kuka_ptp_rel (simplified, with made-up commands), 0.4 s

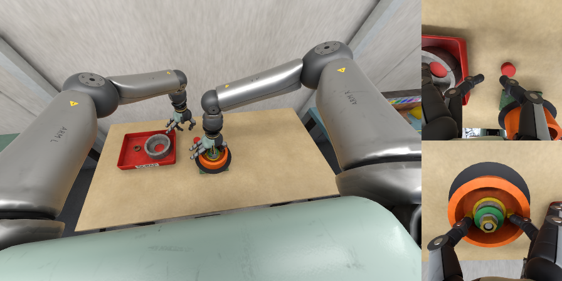R joints 96 17 -116 104 -65 -2 84, 463 -61 130, 2 0 -100, -4 100 0, 70, tips 0 -47 144, 23 101 131, 0 40 145, -23 101 131. L joints 90 2 -120 54 -65 18 -125, 637 66 115, 0 0 -100, 0 -100 0, 28, tips 0 24 145, 23 -102 129, 0 -22 147, -23 -101 131. Torso joints 845. Base. Head -7 56. Camera 121 -9 740, 55 -7 -83, -13 -99 0

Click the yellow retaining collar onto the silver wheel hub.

R: PTP_REL {A1 1.82, A2 0.69, A3 1.41, A4 2.09, A5 -1.64, A6 1.12, A7 1.34}
R: GRIP(69.1)
R: SET_thumb({thumb_x 0.0, thumb_y 2.2, thumb_z 0.3})
R: SET_middle({middle_x 0.0, middle_y 1.1, middle_z 0.8})
L: PTP_REL {A1 0.22, A2 0.46, A3 0.29, A4 0.98, A5 -0.03, A6 -0.46, A7 0.38}
L: GRIP(27.8)
